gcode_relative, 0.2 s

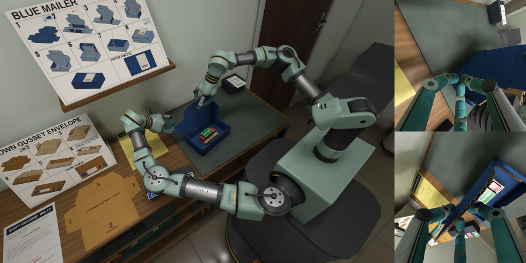R 569 67 228, 24 29 -93, -96 -7 -27, 23, tips 0 -18 147, 18 10 147, -17 10 147. L 614 220 149, 2 -72 -69, 11 -69 72, 4, tips 0 8 147, 10 -5 147, -9 -5 147. Base. Camera 9 487 862, 52 -36 -77, -63 -77 -6

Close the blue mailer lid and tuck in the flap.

T1 G91 G1 X-0.3 Y0.3 Z-2.4 A0.0 B0.0 C0.0 S12.6
T1 M100 (thumb) 0.0 4.0 0.0
T1 M100 (index) -3.1 -1.8 0.1
T1 M100 (middle) 3.1 -1.8 0.1
T2 G91 G1 X0.1 Y0.4 Z0.2 A0.0 B0.0 C0.0 S0.0
T2 M100 (thumb) 0.0 -2.2 0.0
T2 M100 (index) -2.6 1.8 0.1
T2 M100 (middle) 2.6 2.5 0.1
